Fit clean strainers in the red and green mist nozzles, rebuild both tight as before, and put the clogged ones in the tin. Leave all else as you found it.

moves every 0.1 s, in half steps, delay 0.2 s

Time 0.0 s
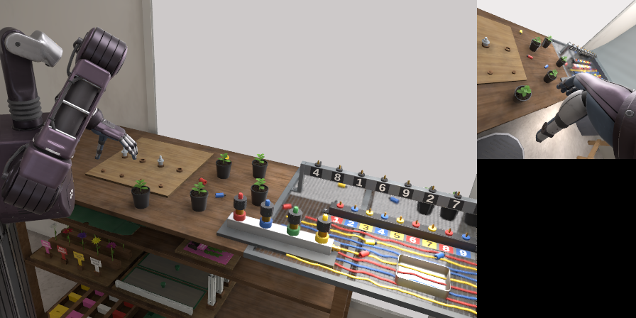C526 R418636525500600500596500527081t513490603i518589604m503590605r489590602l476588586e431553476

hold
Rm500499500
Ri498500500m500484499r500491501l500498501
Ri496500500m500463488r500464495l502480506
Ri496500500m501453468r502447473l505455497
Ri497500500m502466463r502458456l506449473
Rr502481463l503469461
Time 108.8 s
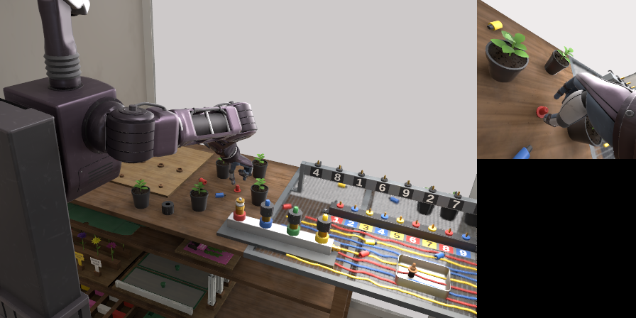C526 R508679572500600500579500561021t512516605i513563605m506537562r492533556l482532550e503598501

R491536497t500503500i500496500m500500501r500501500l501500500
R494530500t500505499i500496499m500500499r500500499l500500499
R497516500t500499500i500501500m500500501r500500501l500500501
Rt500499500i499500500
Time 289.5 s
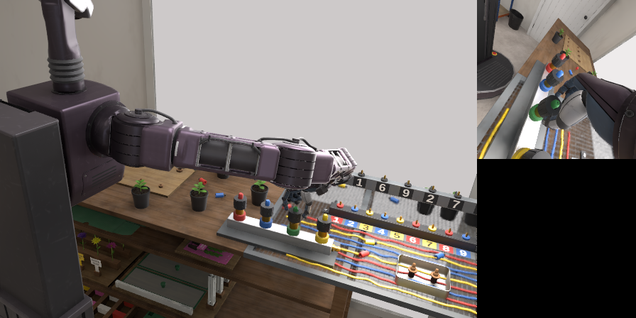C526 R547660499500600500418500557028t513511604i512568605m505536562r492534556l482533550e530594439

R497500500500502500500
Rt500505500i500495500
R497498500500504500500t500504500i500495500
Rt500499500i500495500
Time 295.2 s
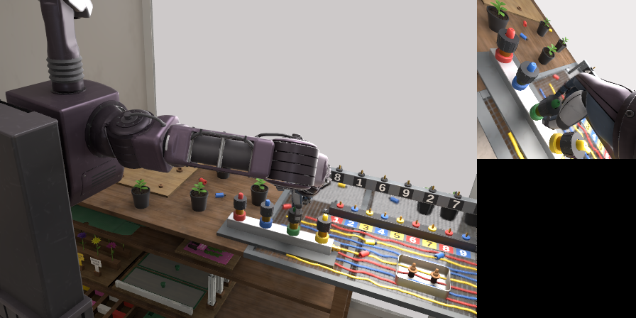C526 R547661499500600499487501599028t513511604i512568606m506536562r492534555l482532550e528586425

R494498503501388501500
R496498501501418501500e500550554
R497498500500462500500
hold
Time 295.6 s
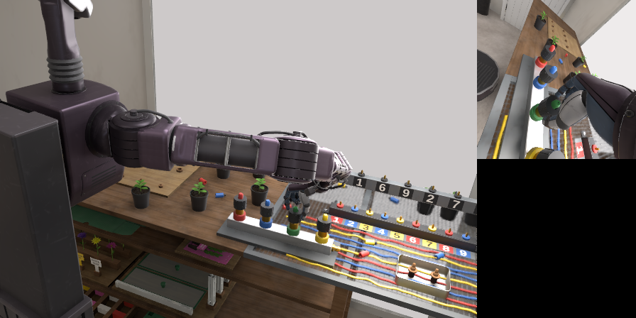C526 R547660500500600501420499561028t513511604i512568606m506536562r492534555l482532550e530592439

hold
hold
hold
Rt499502500i500498500
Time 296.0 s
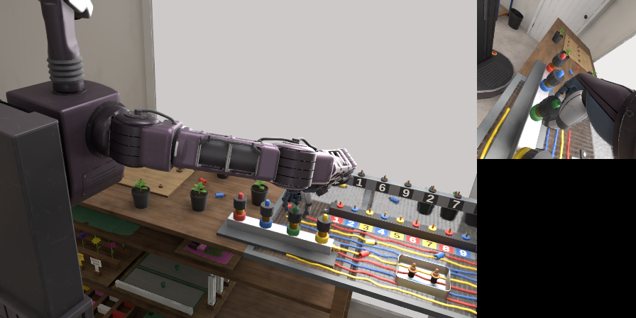C526 R547661499500600500418500558028t513511604i512568606m506536562r492534555l482532550e530594439

R497500500500502500500t499505500i500495500
Rt500505500i500495500
R497498500500502500500t500505500i500494500
R497498500500504500500t500499500i500494500
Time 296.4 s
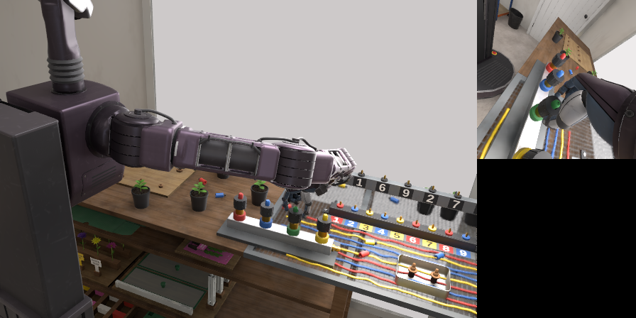C526 R547661499500600500419500558024t512514604i512565606m506536562r492534555l482532550e530594439

R497498500500508500500t501500500i500498500
R497498500501522499500t501507499i501494499m500500499
R499500499501542499500t501514497i501489497m500500497r500500498l500500498
R499500499500574500500t501517496i502486496
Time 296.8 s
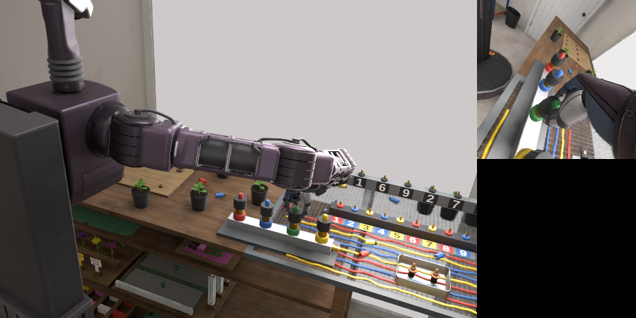C526 R547661499500600500423500564022t512515605i513561606m506536562r492534555l482532550e530594437

R499498499499596499500t502515497m500500497r500500497l501500498
R497498500500596500500t503515497i502485496m500500497l501501498e490476436
R497498500500584500500r500500498
R497498500500576500500m500500497r500500498l500500498
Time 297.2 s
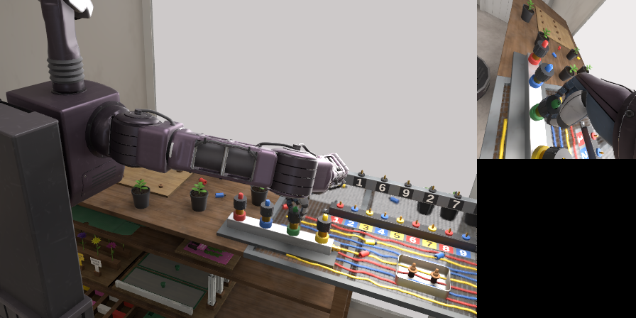C526 R547661499501600499465501594019t511517604i513561605m506536559r492534552l483533548e528591424

R496498499500572500500
R496498499500570500500m500500497r500500498l500500498
R494498500500570500500
R497498500500574500500
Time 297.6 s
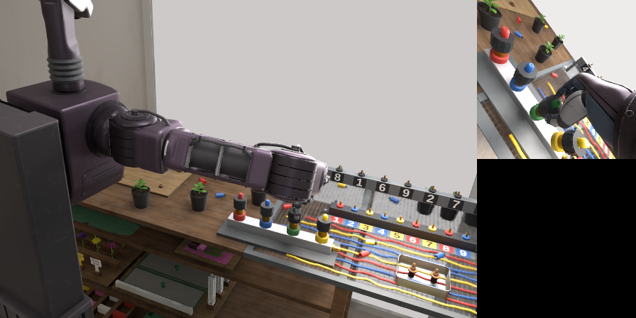C526 R547661499500600499517501598019t511517604i513561605m506536555r492533550l482533545e526589418

R497498500499582499500t505514497m500501499r500501498l500501499
R497498500500592497500
R497498500500604497500
R497498503500610497500
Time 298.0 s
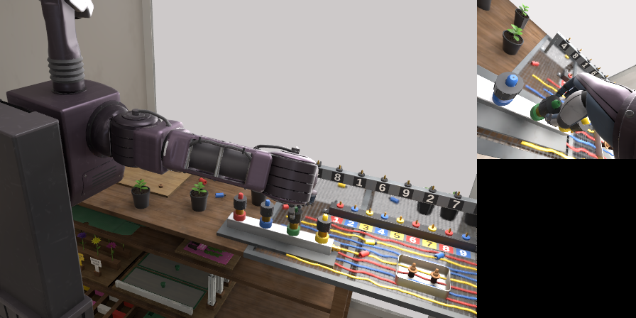C526 R547661499499600500572501570019t511518604i513561605m506537553r492534548l482534544e527590420

R497498503499594499500
R497498503499574499500r500501499l500501499
R494500503499562501500e509480565
R494500503499562501500e511442586
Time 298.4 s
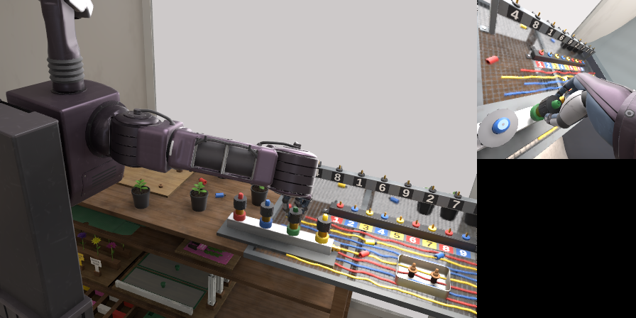C526 R547661499500600501598500517019t512517604i513561605m506537553r492534548l482534543e530592432

R496500501497580500500
R499498501496602499500
R500496500496614499500
R499496501497610500500
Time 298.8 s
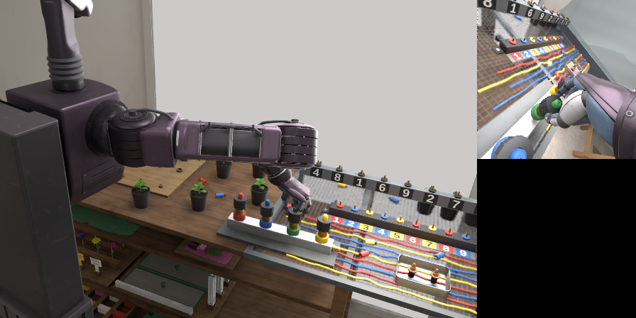C526 R547661499500600501594501467018t512519604i513562605m506537553r492535547l482535543e530579453

R499496501497574500500e478480568
hold
R499496501500506500500
hold
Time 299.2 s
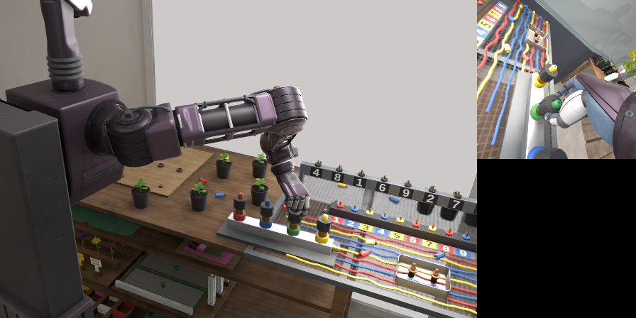C526 R547661499500600500557500418019t512518604i513562605m506537553r492535547l482535543e526574467

hold
Rt502507499i500492499
R499498501499498499500t500501500i500500501
R499498501500496500500t500498500i500502500
R497498500499490501500t500496500i500504500
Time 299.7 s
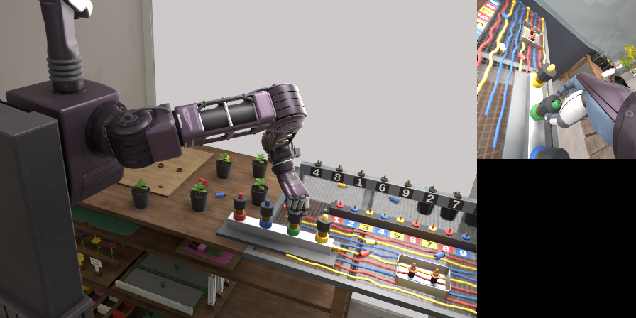C526 R547661499500600501557500418019t512518604i513562605m506537553r492535547l482535543e526574467

R499498499499468501500t500496500
R499498499500442500500
R496498499500418500500t500497500m500499504r500499503l500499501
R496498499500400500500i500501500m500499506l500498505
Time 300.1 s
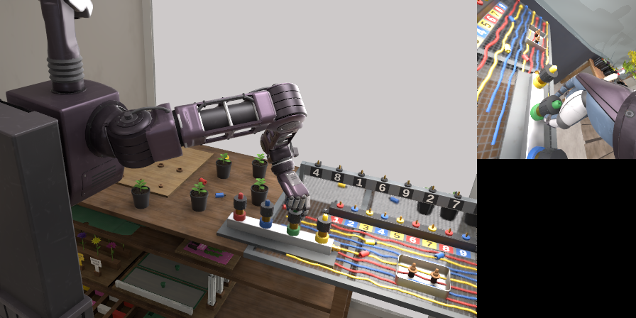C526 R547661499500600500570500428025t512514604i512566605m506537553r492535547l482535543e527573464

R496500499500390500500m500499506r500499506l500499503e522524389
R496500499501388501500t501499500m500500505e517548368
R497500500503388500500l501499502e506560360
R499498499503388500500m500501502r500500502l501499503e493558367
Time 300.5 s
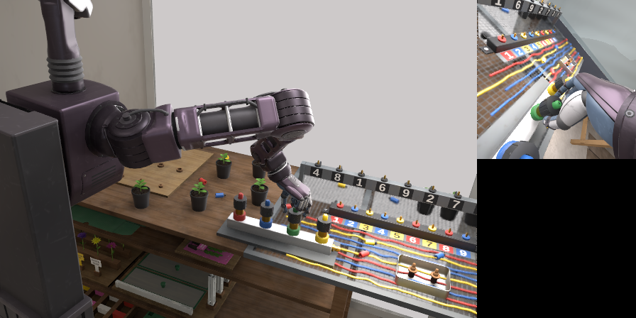C526 R547661499499600499600500491027t512512604i512567605m506536559r492534552l482534546e530577445

R499498499501390499500
R501498499501396499500r500500502
R500498500500408500500l500500501
R500498500501426501500m500500501l500500501
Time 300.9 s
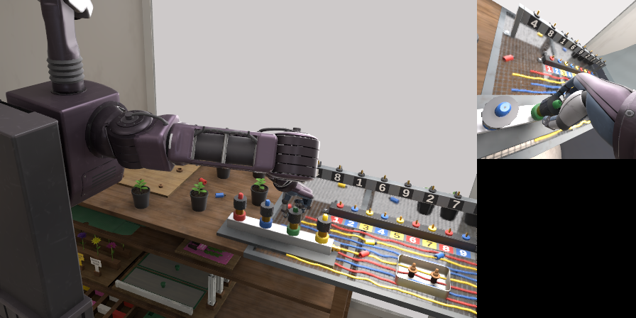C526 R546661499500600499576501565028t513511604i512567605m506537562r492534554l482533549e528585423

R501498501501434501500
R501500501501436499500
R501498501501436499500
R500498500500436500500
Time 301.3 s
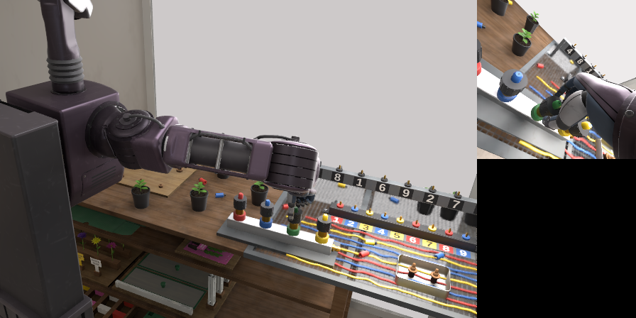C526 R547661499499600499533501594028t513511604i512567605m506537563r492534555l482533550e527584421

R497498500500436500500
R496500501500424500500
R496498501500406500500
R494498503501392501500
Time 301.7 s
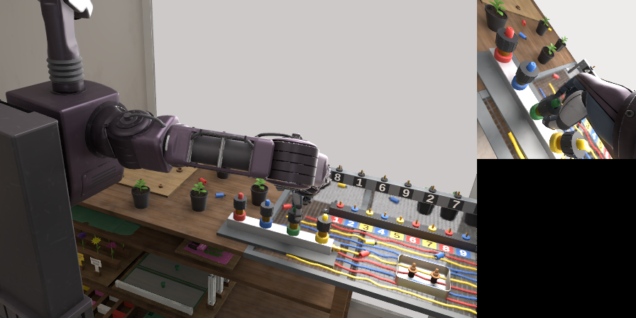C526 R547661499500600499488501599028t513511604i512567605m506537563r492534555l482533550e528585425

R494498503501388501500e506550576
R494498503501414501500
R497500497500458500500
hold
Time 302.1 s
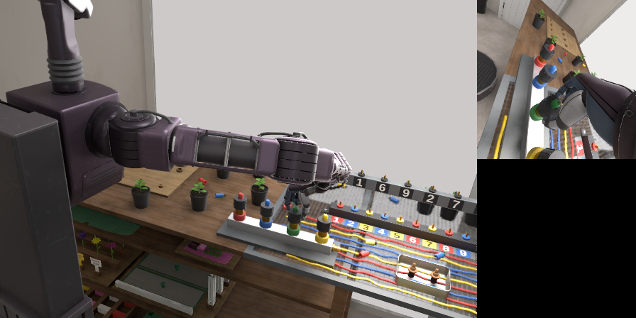C526 R547661499500600500425500566028t513511604i512567605m506537563r492534555l482533550e530593438

hold
hold
Rt500505500i500495500
hold
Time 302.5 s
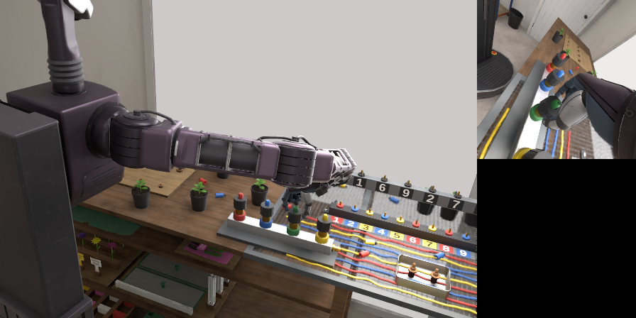C526 R547661499500600500418500558028t513511604i512567605m506537563r492534555l482533550e530593439

R497500500500502500500t500505500i500495500
R497500500500504500500t500504500i500494500
R497500500500504500500t500499500i500494500
R497498500500508500500t500503500i501496499m500500499
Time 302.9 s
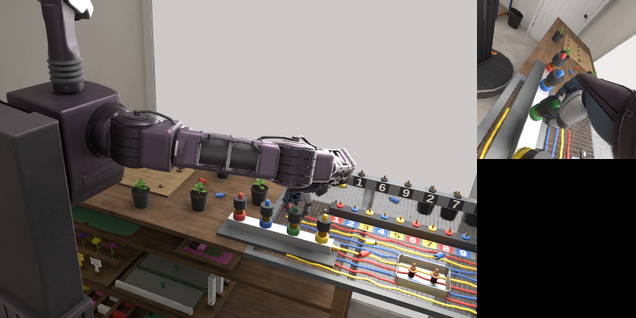C526 R547661499500600500419500559022t513515604i512562606m506537563r492534555l482533550e530593439

R497498500500522500500t500509499i501491498m500500498r500500498l500501499
R499500499500542500500t501516497i502486496m500500497l501500498
R499500499499574499500r500500497l501500498
R499498499499598499500t502516496i501485496m500500497l501500498
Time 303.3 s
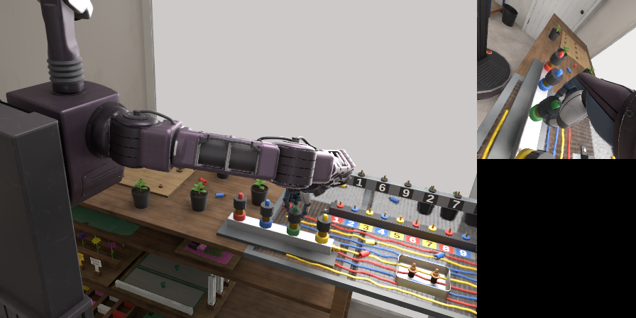C526 R547661499500600500426500567020t512516604i513560605m506537561r492534554l482533549e530593435

R499498499500596500500r500500498l500500498
R499500499501584499500t503515497i502484496m500500497r500500498l500500498
R497500500501576499500r500500498l500500498
R497498500500572500500
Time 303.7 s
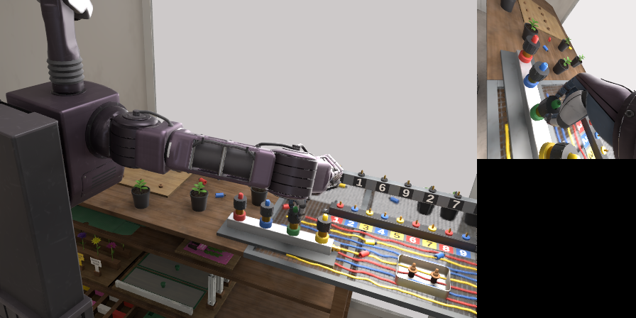C526 R547661499500600499479501598019t512518604i512561605m506537558r492534552l483533547e527590422

R496498499500568500500m500500498r499500498l500500498
R494500500500566500500
R494500500500572500500
R496500501500582500500m500500498r500501499l500501499
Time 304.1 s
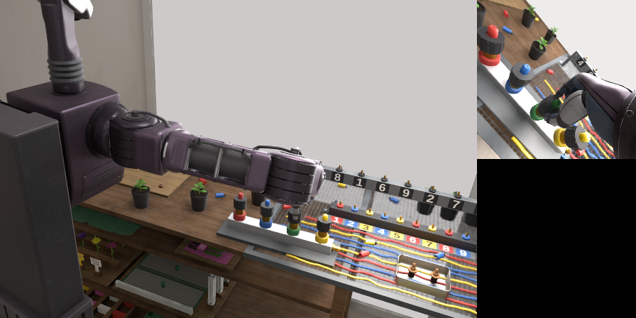C526 R547661499500600499529500596019t512518604i513561605m506537555r492534549l482533544e526590418

R497498500500592500500
R497498500499602499500
R499498501499608499500e516508569
R496498501500596497500m500501499r500501499l500501500
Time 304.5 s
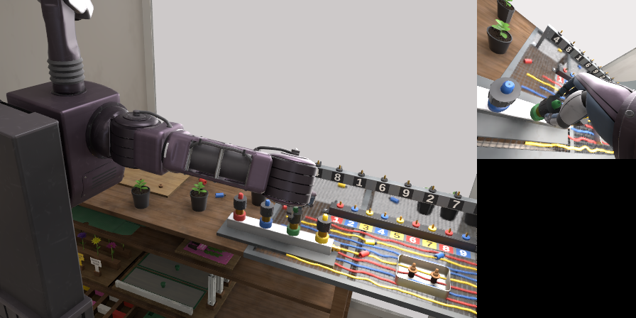C526 R547661499499600500577500564019t512518604i513561605m506537553r492534548l482534543e528591423

R496498501499576499500
R494500503499562501500e509482568
R494500503499560501500
R496500501497578500500
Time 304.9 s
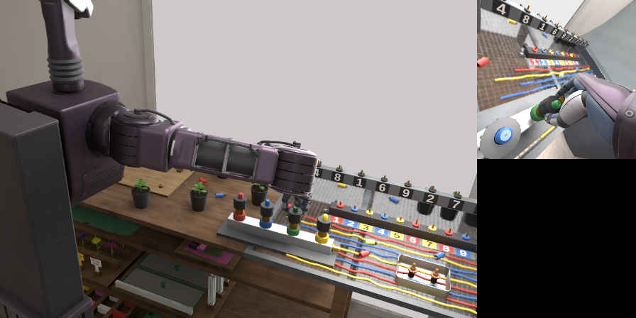C526 R547661499500600501600500502019t511518604i513561605m506538552r492535548l482535543e530591436

R497500500497600500500
R500496500496614499500t505512497r500501499
R499498501497612500500e471458609
R499498501497576500500
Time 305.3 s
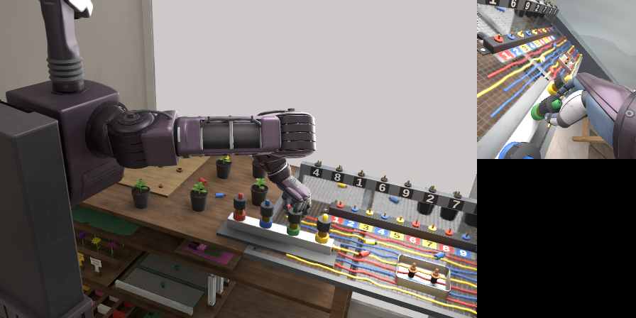C526 R547661499500600501586501450019t512518604i513562605m506538552r492535548l482535543e529577459

Re489492531
R497498500499508501500
hold
R497498503t503515497
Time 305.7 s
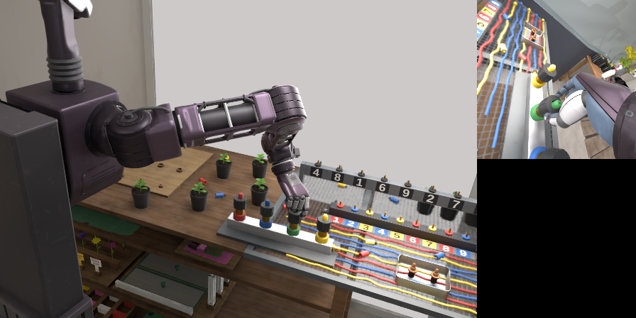C526 R547661499500600500557500418019t513517604i513561605m506538552r492536547l482535543e526575467

Rt501508499i501491499
R497498503500498500500t500501500i500499500
R497498503500496500500t500498500i500502500
R497498500500494500500t500496500i500503500
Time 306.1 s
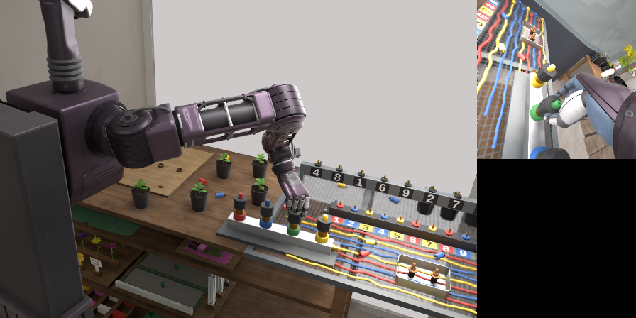C526 R547661499500600500557500418020t513517604i512562606m506538552r492536547l482535543e526575468

R497498500500482500500t500494500i500504500m500499502r500500501l500500501
R497498500500460500500i501504500m500499506r500499503
R499498499500434500500i500503500m500498506l500498504
R497498497500408500500t500499500m500499506r500498505l500499503
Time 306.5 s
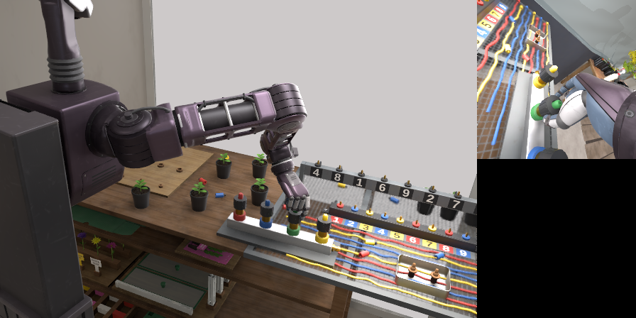C526 R547661500500600500568500427027t513512604i513566606m506537555r492536548l482535544e527574466

R497500497500392500500m500500504r500500503
R496500499501388501500m500501503r500500503l501499503e520534382
R496500501501388501500r500500502e513554367
R497498500501388499500e502564356
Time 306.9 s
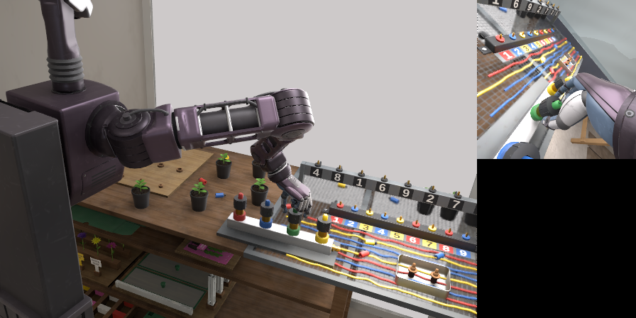C526 R547661499499600500600501499029t513511604i512568606m506537561r492535553l482533548e530575449

R499498499501388499500r500500502l500500501e489556371
R500498497501392499500
R501498499500400500500r500500501
R500498500500414500500
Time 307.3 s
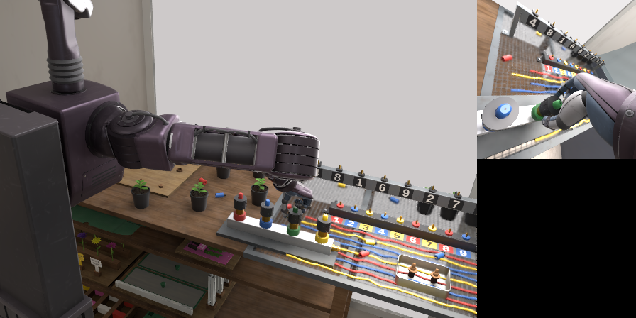C526 R547661499500600499578501563029t513511604i512568606m506537562r492534555l482533550e528585425

R501498501501428501500
R500500500501436501500
R500498500501438499500
R500498500501438499500
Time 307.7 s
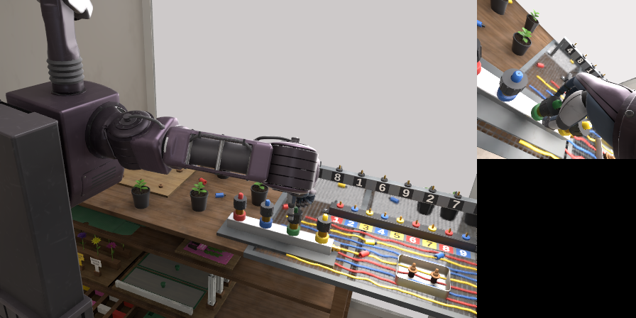C526 R547661499499600499533501594029t513511604i512568606m506537562r492534555l482533550e527585420

R499500501500436500500
R497500503500432500500
R496498501500416500500
R496498501501400501500
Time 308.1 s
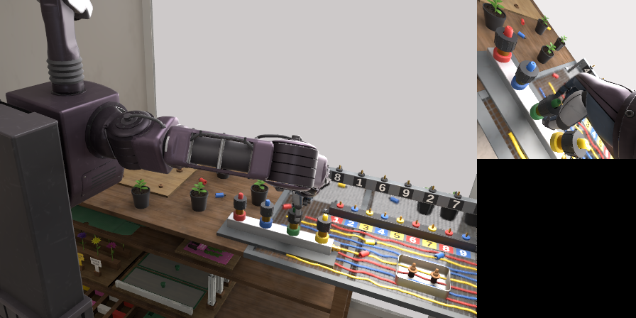C526 R547661499500600499489501599029t513511604i512568606m506537562r492534555l482533550e528586424

R494498503501392501500
R494498503501396501500e505546575
R496498501500430500500
hold
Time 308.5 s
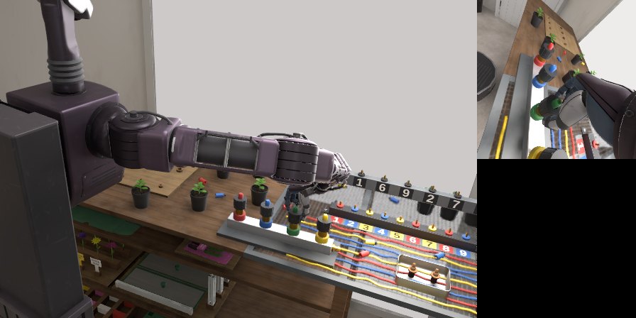C526 R547661500500600500426500567029t513511604i512568606m506537562r492534555l482533550e530591437

R497496500500494500500
hold
hold
hold
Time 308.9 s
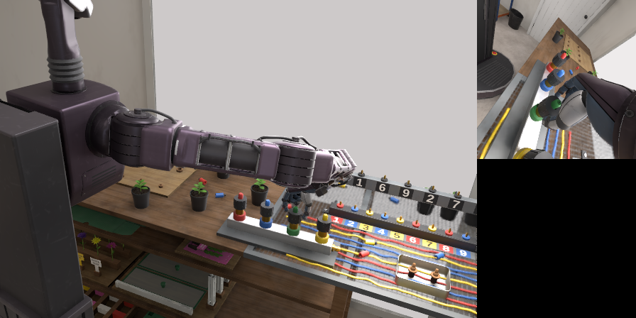C526 R547661499499600500418500557029t513511604i512568606m506537562r492534555l482533550e530593440

R497498500500502497500t500505500i500495500
R499498499
R499500499500502500500i500495500
R497500500500502500500t499504500i500494500
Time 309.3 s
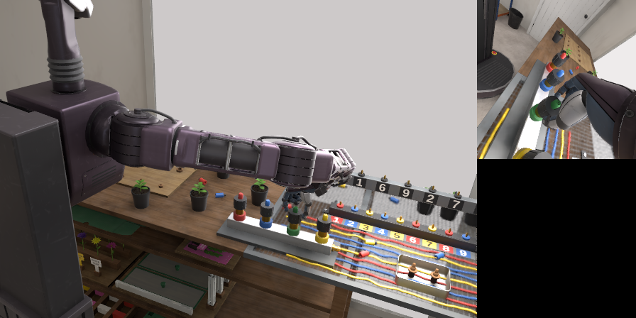C526 R547661499501600500419500558024t513514604i512564606m506537562r492534555l482533550e530593439

R497500500500504500500t500504500i500496500
R497498500500508500500t500502500i500496499
R497498500500522500500t500508499i501491498m500500499r500500499l500500499
R497500500500542500500t501513497i502486496m500500497r500500497l501500498
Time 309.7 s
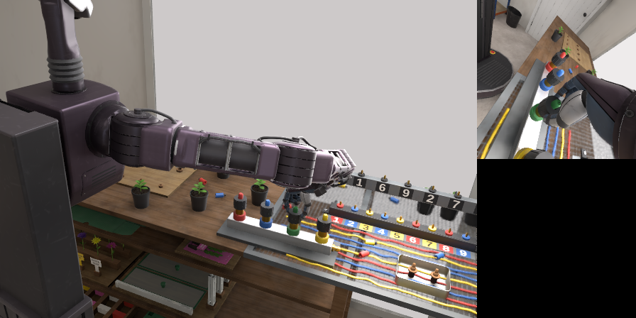C526 R547661499500600500421500561021t513515605i512562606m506537562r492534555l482533550e530593439

R499500499499574499500t502516497i502485497
R499498499499598499500t503516497i502485497m500500497r500500498l501500498
R499498499501598499500m500500497r500500498l500500498
R497500497501584499500i502484496r500500498l500500498
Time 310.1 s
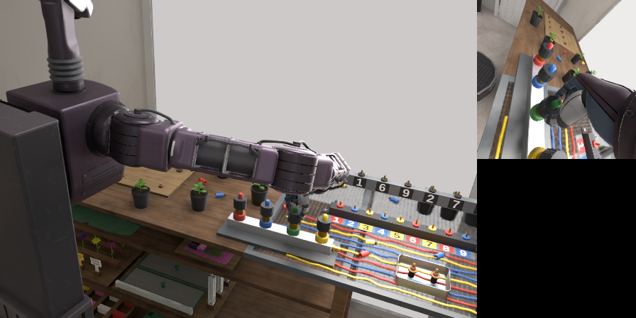C526 R547661499501600499457502590019t512517604i513560605m506537559r492534552l483533548e529591427

R496500499501576499500m500500497r500500498l500500498
R497500500500572500500
R496500499500568500500m500500498r500500498l500501498
R496500499500568500500
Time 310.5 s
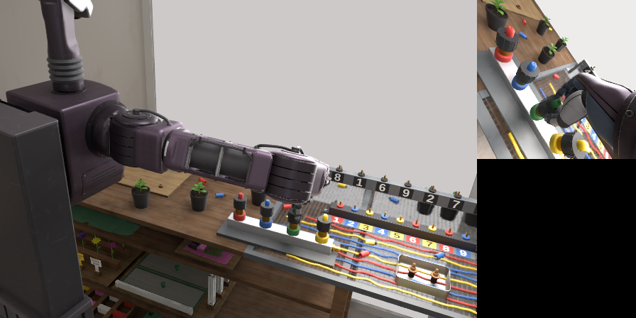C526 R547661499500600499511501599019t511517604i513560606m506537555r492534550l482533545e527589419

R494500500500570500500t504515497i501484496m500501498r499501498
R496500501500580500500
R497500500500592497500
R497498500500602497500
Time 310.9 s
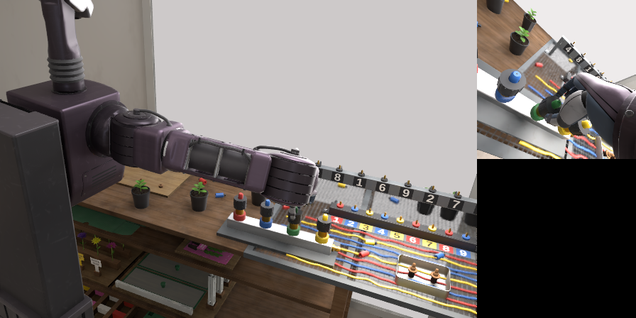C526 R547661499499600500558501581019t511517604i512561605m506538553r491535548l482534544e526590419

R497498500500608497500t504514497r500501499l500501499e516508566
R496498501499594499500
R497498503499574499500
R494500503499562499500e509486562
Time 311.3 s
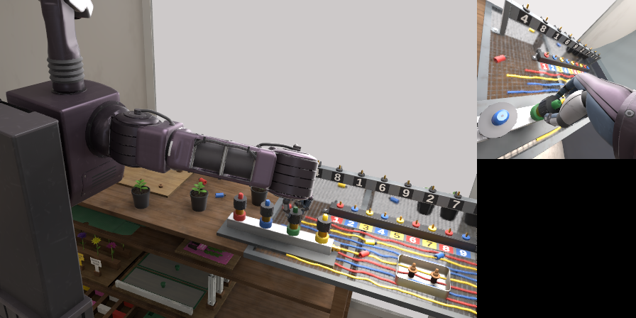C526 R547661499500600501597500525019t512517604i512561605m506538553r491536547l482535543e529592430

R494500503497558500500e509452579
R494500503497574500500
R499500501497598500500
R500498500499612499500
